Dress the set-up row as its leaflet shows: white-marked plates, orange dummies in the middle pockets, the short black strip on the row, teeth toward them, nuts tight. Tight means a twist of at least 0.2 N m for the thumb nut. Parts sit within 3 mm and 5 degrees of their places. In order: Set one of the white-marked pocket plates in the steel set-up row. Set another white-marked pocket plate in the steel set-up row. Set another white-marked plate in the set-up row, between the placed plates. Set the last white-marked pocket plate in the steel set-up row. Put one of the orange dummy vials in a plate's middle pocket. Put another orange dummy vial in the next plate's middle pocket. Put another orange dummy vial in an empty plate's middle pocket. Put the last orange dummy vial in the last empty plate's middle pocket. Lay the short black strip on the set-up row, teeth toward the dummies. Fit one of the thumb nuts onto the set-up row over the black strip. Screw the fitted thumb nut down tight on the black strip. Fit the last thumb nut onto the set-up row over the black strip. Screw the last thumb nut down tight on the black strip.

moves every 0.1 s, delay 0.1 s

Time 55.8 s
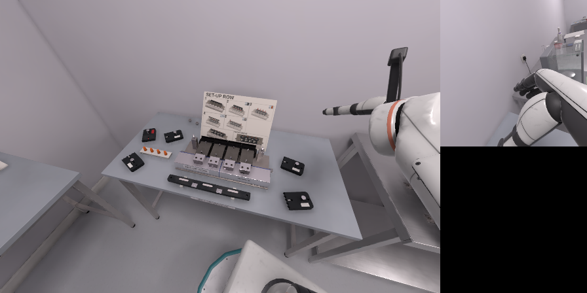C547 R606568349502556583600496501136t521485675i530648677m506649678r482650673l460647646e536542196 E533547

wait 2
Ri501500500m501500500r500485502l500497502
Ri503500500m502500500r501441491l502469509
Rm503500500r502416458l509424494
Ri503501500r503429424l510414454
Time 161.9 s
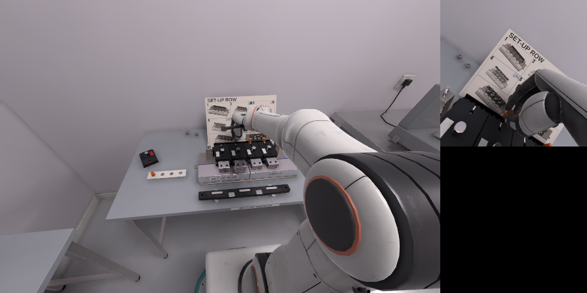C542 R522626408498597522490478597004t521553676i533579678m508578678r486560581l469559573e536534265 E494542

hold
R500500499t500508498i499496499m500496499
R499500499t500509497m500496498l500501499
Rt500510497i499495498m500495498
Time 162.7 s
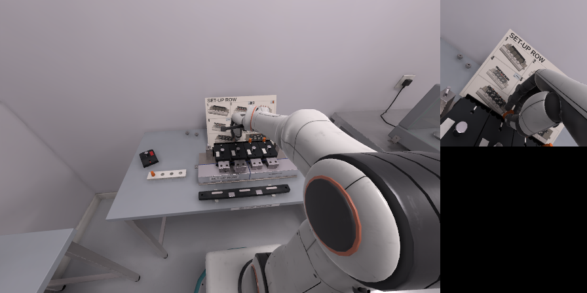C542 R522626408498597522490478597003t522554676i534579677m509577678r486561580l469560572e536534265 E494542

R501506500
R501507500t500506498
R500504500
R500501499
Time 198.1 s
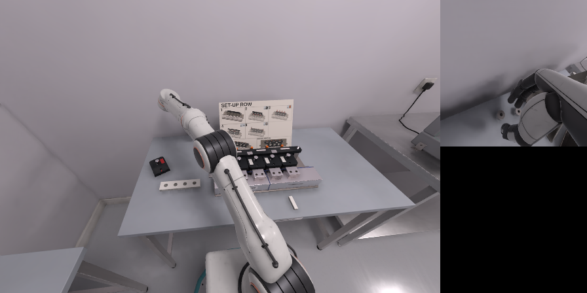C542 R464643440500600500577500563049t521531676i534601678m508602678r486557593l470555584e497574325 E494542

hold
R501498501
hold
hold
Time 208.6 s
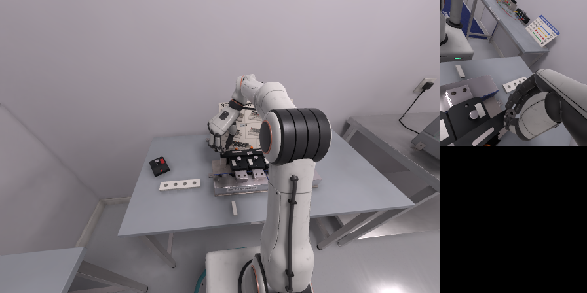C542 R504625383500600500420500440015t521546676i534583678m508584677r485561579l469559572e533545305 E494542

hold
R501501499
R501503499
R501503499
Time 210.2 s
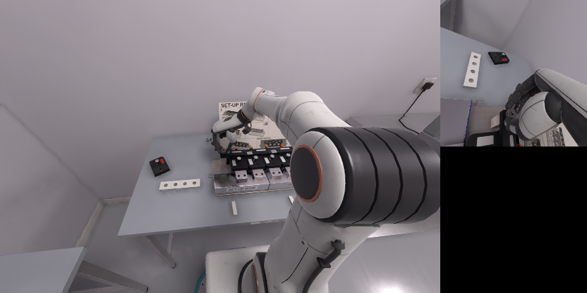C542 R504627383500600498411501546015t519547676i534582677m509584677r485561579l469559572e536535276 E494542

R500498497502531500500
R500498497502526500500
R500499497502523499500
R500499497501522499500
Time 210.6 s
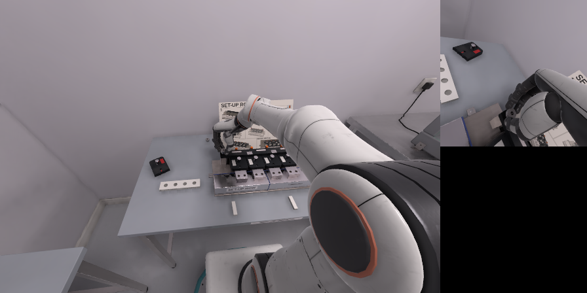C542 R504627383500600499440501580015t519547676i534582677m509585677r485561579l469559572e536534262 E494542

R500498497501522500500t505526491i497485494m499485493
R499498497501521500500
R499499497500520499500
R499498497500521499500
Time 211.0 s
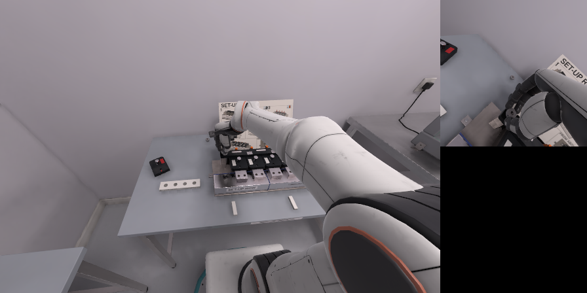C542 R504627383499600500468500595015t520548676i534582677m508585677r485561579l469559572e537535255 E494542

R499498497500521500500
R499498497500520500500
R499498497500522499500
R499498497500524499500
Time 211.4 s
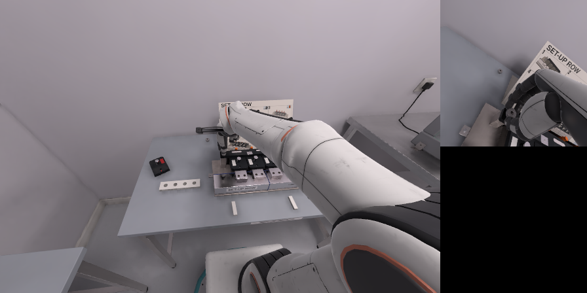C542 R504627383499600500499500600014t520548676i534583677m508585677r485561579l469559572e538535254 E494542

R499498497500526500500
R499498497500527500500
R499498498499532499500
R499498498499541499500
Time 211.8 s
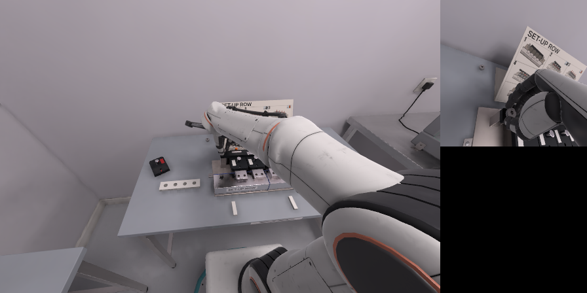C542 R504627383499600501539500592014t520549676i534584678m508585677r485561579l469559572e538534258 E494542

R500498498499549499500
R500498498499550500500t504524491i496483493
R500498498499551500500
R500498498498552500500
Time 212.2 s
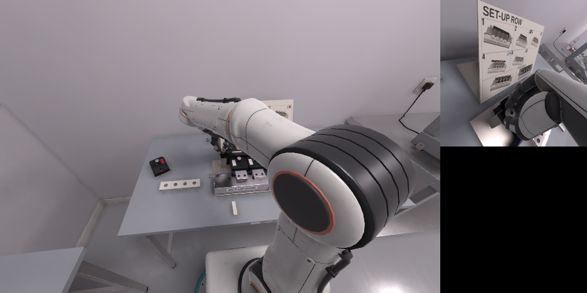C542 R504627383499600502590500543014t522548676i535584678m508583677r485561579l469559572e529535274 E494542

R500498499498552500500
R501498499498553500500t502526491i496482493m500489495
R501498498498551500500
R502498498499551501500
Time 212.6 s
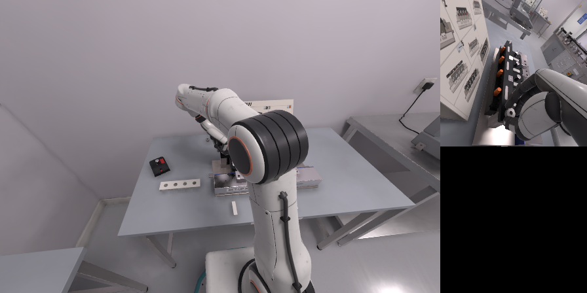C542 R504627383500600501594500465014t523547676i534583677m508581676r485561579l469559572e518543295 E494542

R502498498499552501500
R502498498499553501500
R502498498499551501500
R502498497499545501500t501528490i496484494
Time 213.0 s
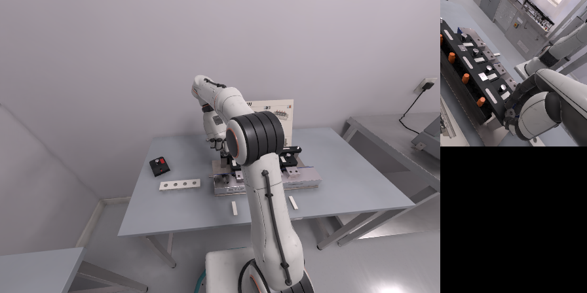C542 R504627383501600501540500408014t522546676i534582677m508581676r485561579l469559572e518552311 E494542

R502498497500540502500
R501498497500529502500
hold
R501498497500501501500
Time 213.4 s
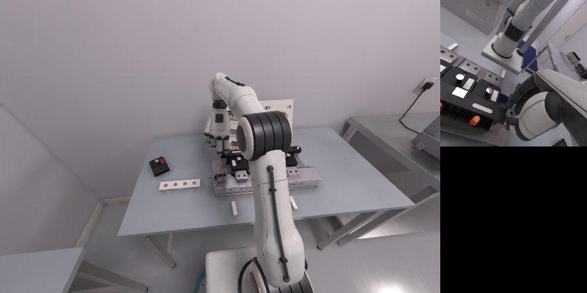C542 R504627383501600500490500400014t520546676i534582677m508581676r485561579l469559572e523553316 E494542

hold
Rt503525492i497486495m500491496
R501497498t501512497i499494498m500496498
R502496500t500499500i500501500m500501500
R503497500500498500500t500499500
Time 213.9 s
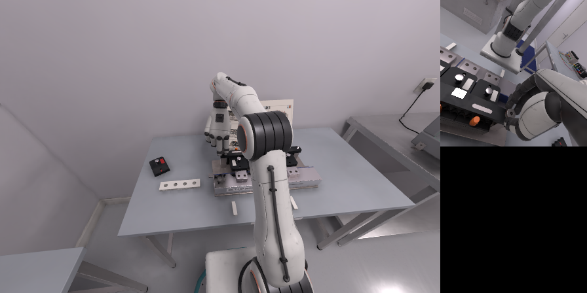C542 R504627383500600500490500400015t520546677i534582678m508582677r485561579l469559572e524553316 E494542

R503497500500496500500t500498500i500501500m500501500
R502498499501487500500t500498499i500501499m500501499
R502499499501475500500t500496500i500503500m500502499
R501499498500463500500t501497500i499507500m501505499r500498506l501498505
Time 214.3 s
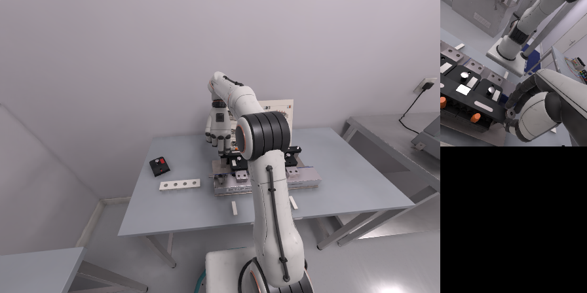C542 R505626383500600500504500400021t520543676i534585677m508586677r485561579l469559572e523554316 E494542

R501500499500454499500m501507501r500498505l500498504
R501500498500448499500i500504500m501506501r501497510l500497508
R500499498500447499500m501502501l500499504
R500498498500447498500r500500505
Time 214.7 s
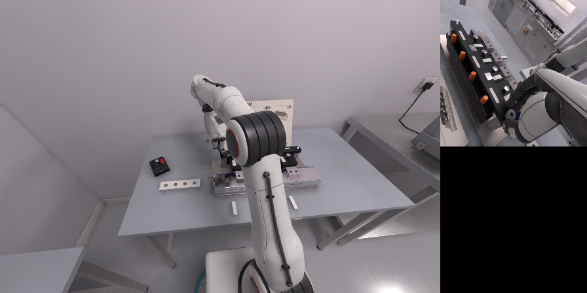C542 R505626383499600500567501426030t521541676i533592678m509593677r486558587l469556578e518551310 E494542

R500499498500447498500r500500503l501500502
R500499498500447499500r500500503l501500502
R500499498501447500500r500500503l501500502
R500498498501448500500r500500502l500500502
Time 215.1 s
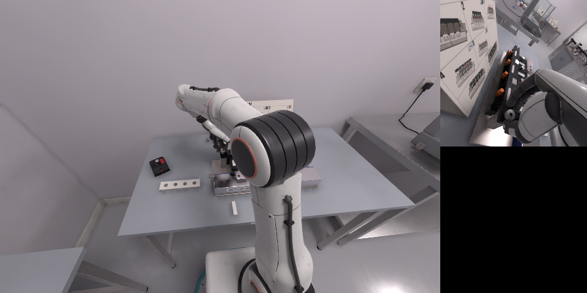C542 R505626383500600499600500497030t521541676i534592678m509592678r486557592l469556581e519541293 E494542

R500498497501448500500l500500502
R500499497501448500500
R500499497502449500500l501499502
R500499498502454501500
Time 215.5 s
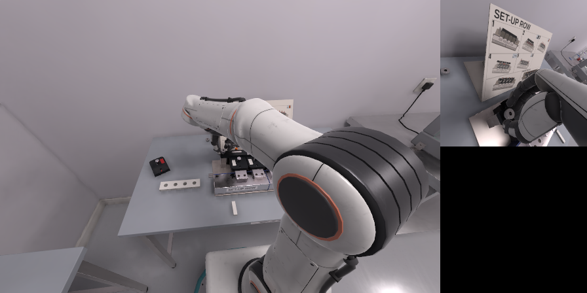C542 R505626383501600498573501569030t521541676i534592678m509592678r486557594l469556583e530535273 E494542

R500499498502461501500
R500499498501466501500
R500499498501469501500
R501499499501474501500
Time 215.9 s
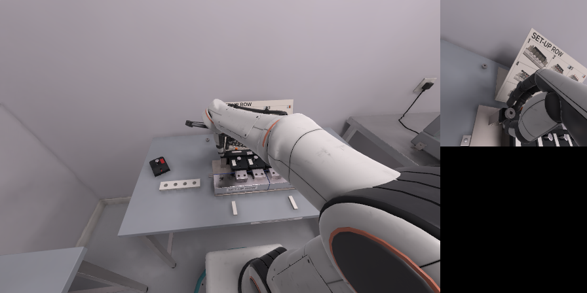C542 R504626383501600498522501597030t521541676i534592678m509592678r486557594l470555585e538534259 E494542

R501499499501478502500
R501500499501479502500
R502500500501479501500
R501500500501480501500
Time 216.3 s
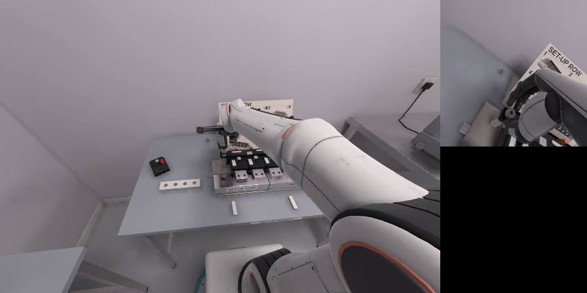C542 R504626383501600499488501599030t521541676i534592678m509592678r486557594l470555585e538535255 E494542

R501500500501480501500
R501500500501479501500
R501500500500479501500
R501499500500479501500
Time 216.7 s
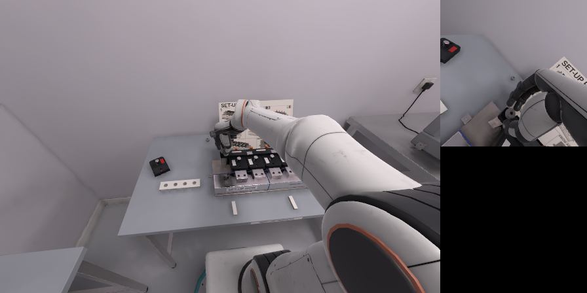C542 R504626383501600500458500591030t521541676i534592678m509592678r486557594l470555585e537535256 E494542

R501500499500478501500
R501500500500475501500
R501501500500472501500
R501500500499472501500
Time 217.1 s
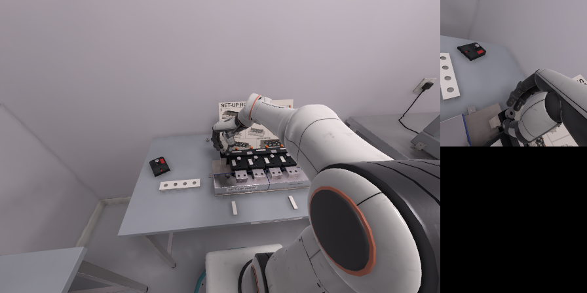C542 R504626383501600500428500570030t521541676i534592678m509592678r486557594l470555585e536534263 E494542

R501500500499467500500
R501501500499462500500
R501501500499458500500
R501501501498454500500
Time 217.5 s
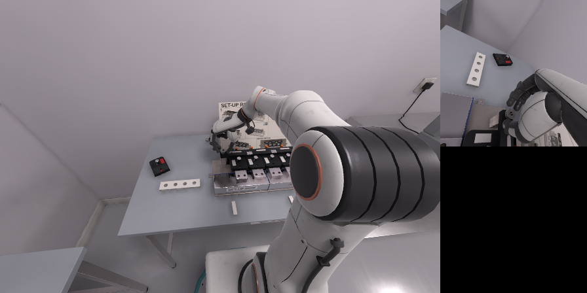C542 R504626383501600501403500524030t521541676i534592678m509592678r486557594l470555585e536535277 E494542

R501501501498452500500
R501501500498452500500
R501501499497455499500
R500501500497473499500
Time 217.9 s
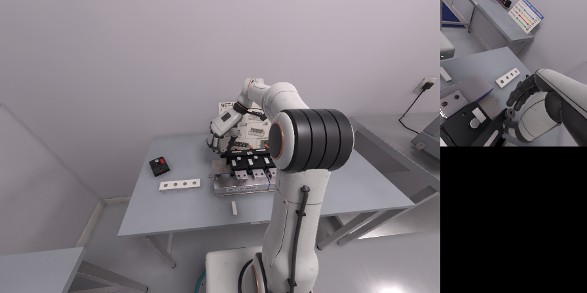C542 R505626383499600502411501454030t521541676i534592678m509592678r486557594l470555585e535542298 E494542

hold
hold
hold
hold
